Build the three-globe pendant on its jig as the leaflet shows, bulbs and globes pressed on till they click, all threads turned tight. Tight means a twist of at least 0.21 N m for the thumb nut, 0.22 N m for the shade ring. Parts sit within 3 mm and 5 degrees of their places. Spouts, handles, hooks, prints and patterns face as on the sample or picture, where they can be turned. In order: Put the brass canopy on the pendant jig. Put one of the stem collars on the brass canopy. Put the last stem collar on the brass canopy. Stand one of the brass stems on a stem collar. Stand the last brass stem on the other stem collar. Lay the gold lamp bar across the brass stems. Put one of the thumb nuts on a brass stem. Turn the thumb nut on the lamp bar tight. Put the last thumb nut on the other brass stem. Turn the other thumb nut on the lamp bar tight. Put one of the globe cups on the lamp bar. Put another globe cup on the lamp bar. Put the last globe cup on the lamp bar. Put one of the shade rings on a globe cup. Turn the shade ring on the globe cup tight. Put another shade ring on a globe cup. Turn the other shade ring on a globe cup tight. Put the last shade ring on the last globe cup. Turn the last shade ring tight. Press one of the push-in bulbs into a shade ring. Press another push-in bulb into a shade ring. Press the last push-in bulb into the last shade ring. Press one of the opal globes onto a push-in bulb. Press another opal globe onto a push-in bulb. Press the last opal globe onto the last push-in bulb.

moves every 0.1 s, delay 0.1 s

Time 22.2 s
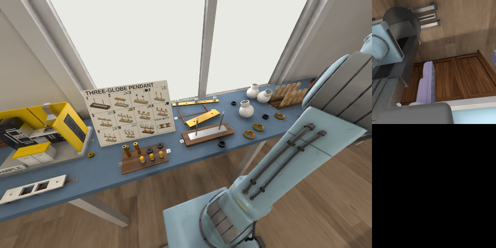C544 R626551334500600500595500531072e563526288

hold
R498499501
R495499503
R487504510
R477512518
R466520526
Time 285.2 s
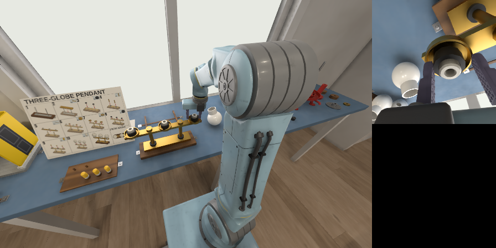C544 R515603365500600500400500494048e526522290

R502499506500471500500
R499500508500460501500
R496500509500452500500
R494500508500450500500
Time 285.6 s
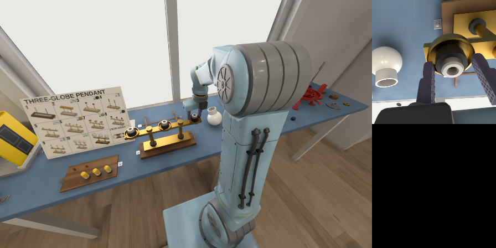C544 R515603368500600500419500442048e525522293

R492499506500449500500
R491500505499448500500
R490500504500446500500
R490500502500445500500
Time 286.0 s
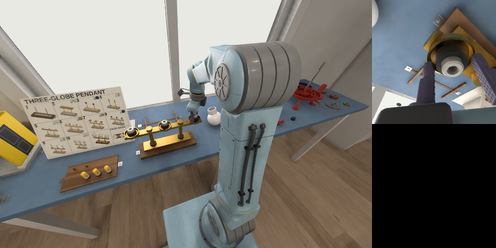C544 R511603371500600500483500401048e525523295

R489500499500446500500
R489500497500446500500
R491500495500446500500
R492500493500447500500
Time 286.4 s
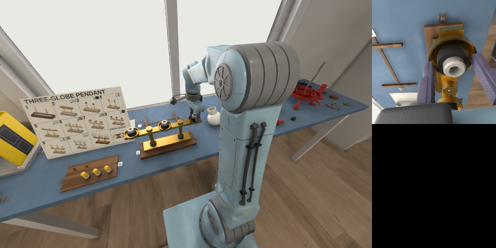C544 R507603370500600500561500421048e525523296

R493500492500448500500
R495500490500448500500
R498500490500448500500
R500500490500448500500
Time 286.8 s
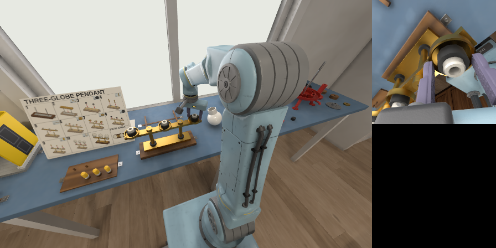C544 R505603366500600500599500487048e527522293

R501500490500449500500
R502499490500451500500
R504500491500451500500
R506500493500452500500
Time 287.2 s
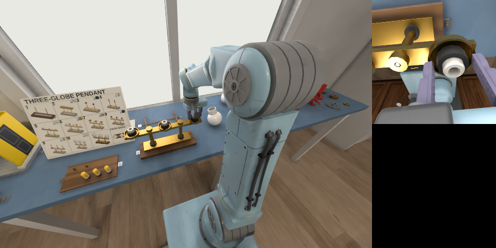C544 R506603362500600500581500558048e528521289

R507500494500453500500
R508500495500453500500
R508500496500454500500
R508500499500461500500
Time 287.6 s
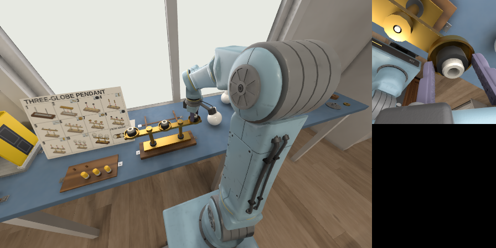C544 R509603359500600500525500597048e530521287

R506500501500470500500
R503500502500484500500
R501500502500495500470
hold
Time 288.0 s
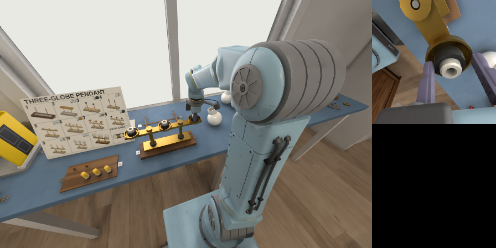C544 R511603360500600500497500600045e530521287

R500500501
hold
hold
hold
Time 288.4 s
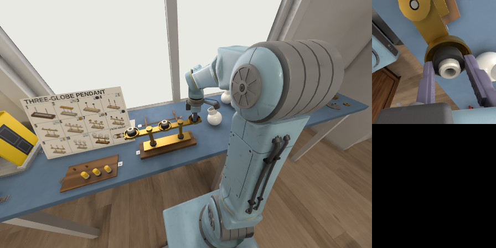C544 R511603360500600500497500600038e530521287

R500500500500503500500
R498500500500513500500
R496500501500525500500
R494500502500537500500
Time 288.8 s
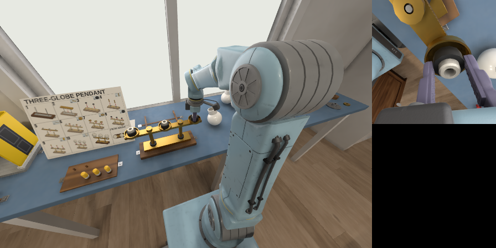C544 R510603360500600500517500599038e530521288

R493500503500544500500
R493500504500547500500
R494500505500548500500
R495500506500548500500
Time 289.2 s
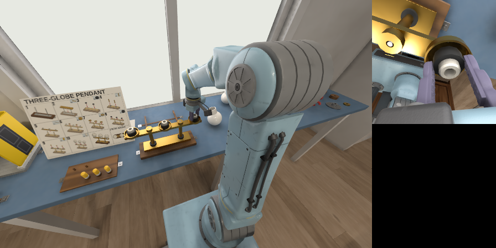C544 R507603362500600500576500565038e528521289

R496500507500548500500
R497500507500550500500
R498500508500551500500
R500500508500552500500
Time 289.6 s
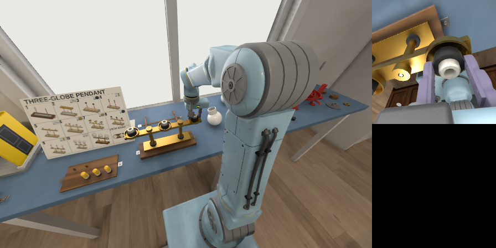C544 R506603365500600500600500497038e527522292

R501500508500552500500
R502500507500551500500
R504500506500552500500
R505500506500554500500
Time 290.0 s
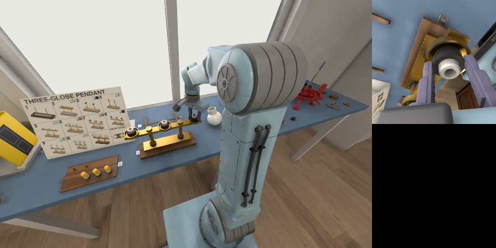C544 R507603368500600500570500428038e526523294

R506500504500555500500
R507500503500554500500
R507500501500554500500
R507500500500554500500
